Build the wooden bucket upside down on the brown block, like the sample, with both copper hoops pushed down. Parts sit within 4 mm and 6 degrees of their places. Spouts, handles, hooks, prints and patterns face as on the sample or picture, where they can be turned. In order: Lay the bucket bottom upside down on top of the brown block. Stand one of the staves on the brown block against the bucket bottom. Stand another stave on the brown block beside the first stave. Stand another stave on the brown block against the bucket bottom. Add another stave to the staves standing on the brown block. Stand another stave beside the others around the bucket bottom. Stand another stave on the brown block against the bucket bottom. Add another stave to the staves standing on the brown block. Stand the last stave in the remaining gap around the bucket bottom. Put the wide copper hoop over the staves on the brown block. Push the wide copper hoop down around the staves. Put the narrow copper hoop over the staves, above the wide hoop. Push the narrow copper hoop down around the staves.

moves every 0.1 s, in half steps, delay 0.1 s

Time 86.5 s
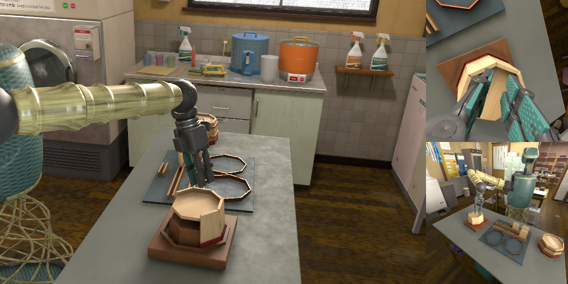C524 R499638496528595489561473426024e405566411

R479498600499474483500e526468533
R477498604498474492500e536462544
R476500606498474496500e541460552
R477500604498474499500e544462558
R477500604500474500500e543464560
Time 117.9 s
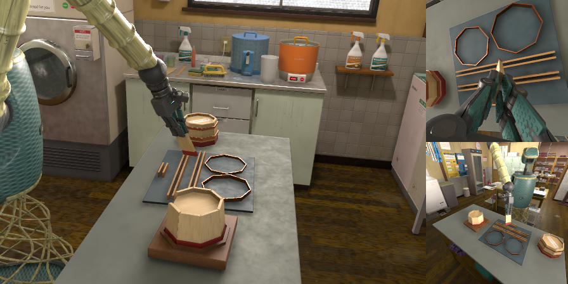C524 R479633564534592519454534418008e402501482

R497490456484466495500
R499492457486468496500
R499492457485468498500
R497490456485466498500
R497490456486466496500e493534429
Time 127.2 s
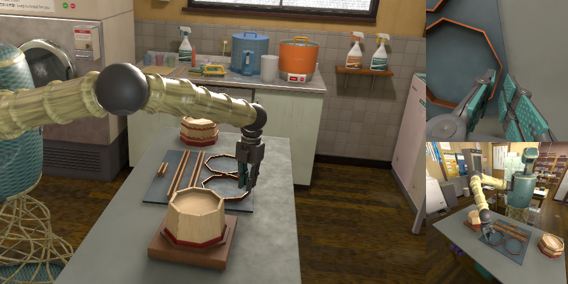C524 R537670542500600500583500443017e454569467

R498534496
R498524499
R497512501
hold
hold
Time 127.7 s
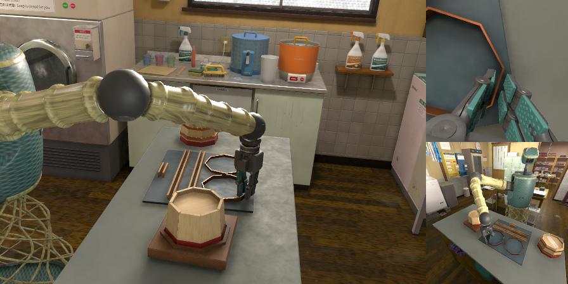C524 R537675541500600500582500443017e455572466

R500500500500500500483
hold
hold
hold
hold
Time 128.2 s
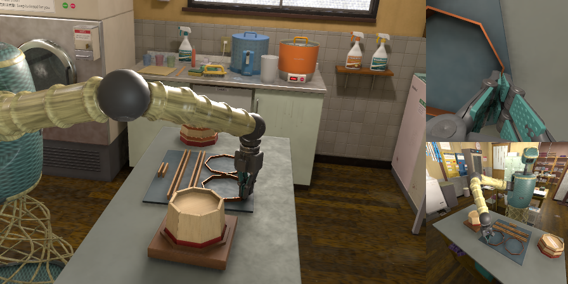C524 R537675541500600500582500443002e455572466

R499490502
R499480502
R500460500
R498438499501498498500e488476490
R498416496500496493500e475468475
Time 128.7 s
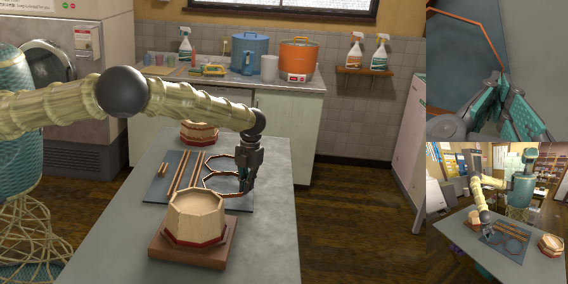C524 R537669541500600500582500443002e454569466

R496404488501492487500
R492400476502488482500
R486404465501486479500e447458441
R483414449498486480500e442470431
R478426434497486482500e439482424
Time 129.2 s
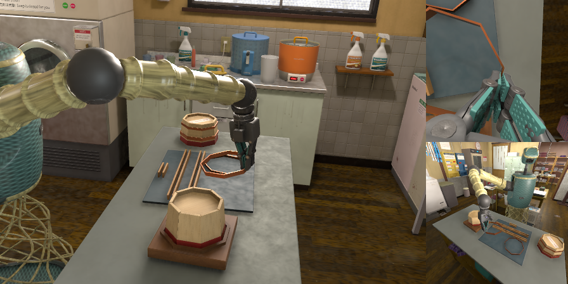C524 R535644534516599502586487452002e443558455

R472446421496486488500e438494421
R468462412493486496500e442504426
R469480407493486507500e452516434
R465494405493486515500e460522444
R466500403494486520500e464524449
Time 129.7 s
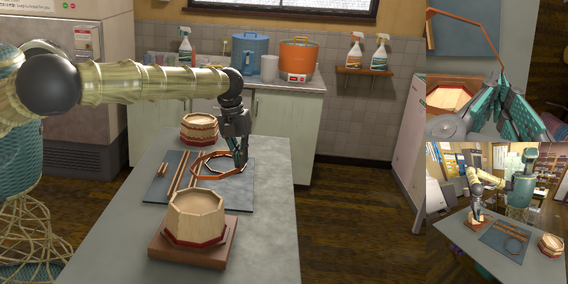C524 R526633508519598500592482466002e425559430

R465504402497486524500e469528455
R465508405498486525500e470530458
R465514409498488522500e471532460
R471522425499492516500
R480528445499496509500
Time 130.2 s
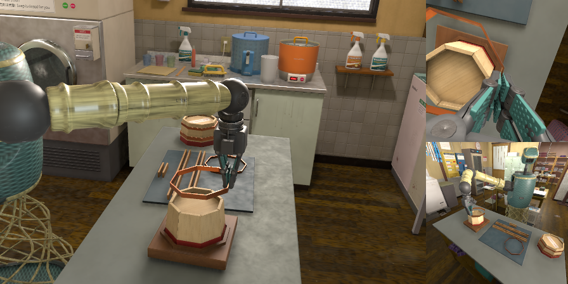C524 R517636483501600501598499478002e416568418

R489524472500498504500
R497518493
R499508502499500502500
hold
hold
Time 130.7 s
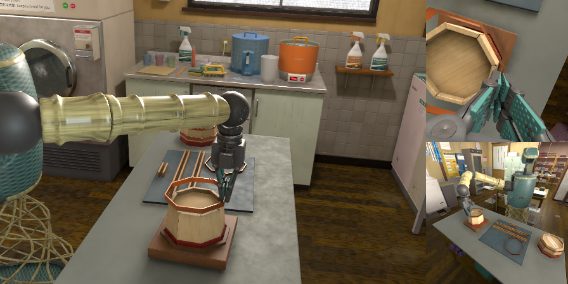C524 R516640479499600500598501479002e415570416

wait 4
R501498503
hold
hold
hold
R497506501502500504500
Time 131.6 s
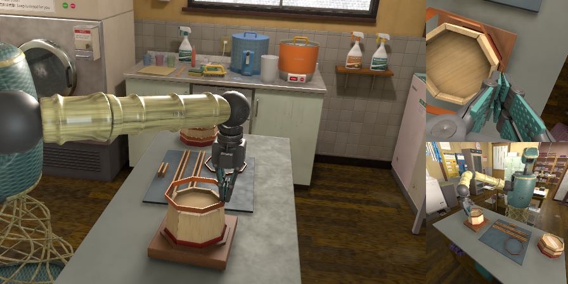C524 R516640479499600500598501479002e415570416

R498514499504500505500
R498516499
R498512499
R499508502
R499506502
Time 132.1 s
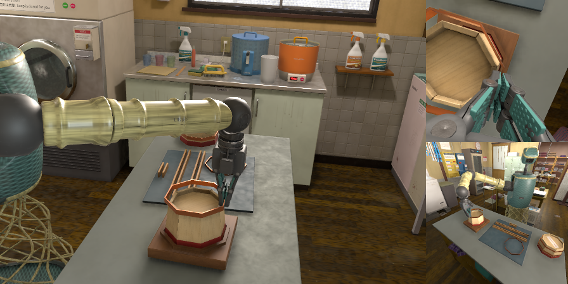C524 R516644479497600502598504479002e416571416

R499506502
hold
R499500502
hold
hold
R499498502500500500510
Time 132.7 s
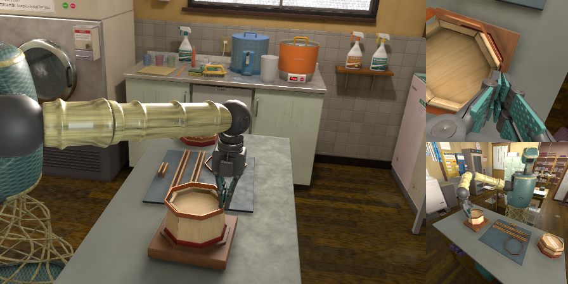C524 R516646479497600502598503479002e416571416

R499498502500500500507
hold
hold
R499496502
R499488502
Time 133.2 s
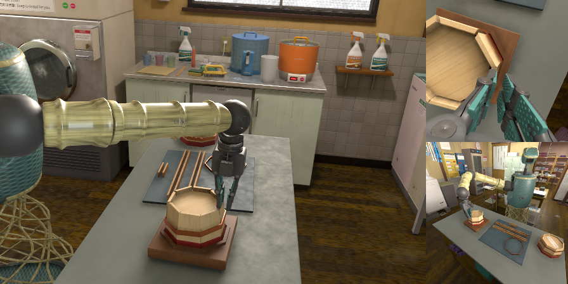C524 R516645479497600502598503479013e416571416

R491482504500506500540
R474480507500514500540
R464486508503522499540e476512478
R467492508503530499540e474516477
R470498507503534499540
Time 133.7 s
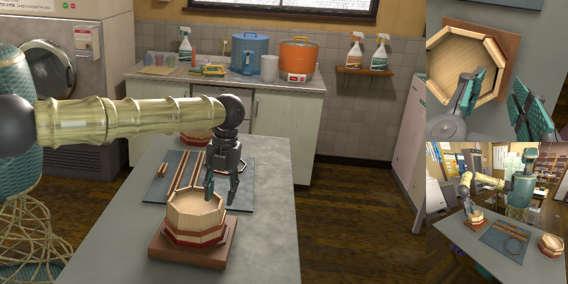C524 R510642480498600504594503466059e411573412

R473498509504536498540
R473496509502536497521
R472498506501536498500
R474500507503536499500
R474500507504536498500
